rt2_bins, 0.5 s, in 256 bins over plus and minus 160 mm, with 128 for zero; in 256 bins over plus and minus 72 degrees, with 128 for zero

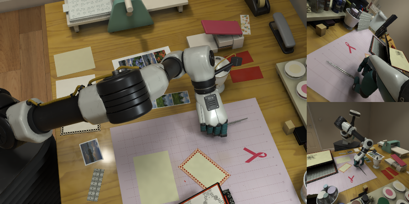R 452 -563 22, 1 0 -100, -63 -77 0, 7, tips 18 31 106, 18 63 108, 6 44 75, -10 40 66, -22 39 60. Camera -113 -788 1055, 44 34 -83, 55 -84 -6

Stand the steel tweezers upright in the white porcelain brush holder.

0 127 128 120 127 128 129 235 128 128 128 128 128 128 128 128 128 128 128 128 128 128 128
